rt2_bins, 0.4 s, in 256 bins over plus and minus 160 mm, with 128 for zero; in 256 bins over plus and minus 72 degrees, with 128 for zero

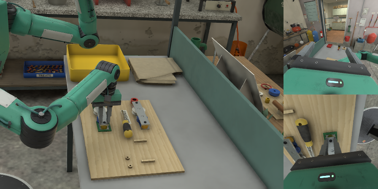R 582 26 894, 0 0 -100, -91 -41 -1, 19. L 522 144 1378, 68 -73 -7, -73 -65 -22, 110. Camera 788 -1147 1665, -5 88 -48, 99 12 11

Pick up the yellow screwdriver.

0 140 127 155 143 135 125 132 128 128 128 128 128 128 0
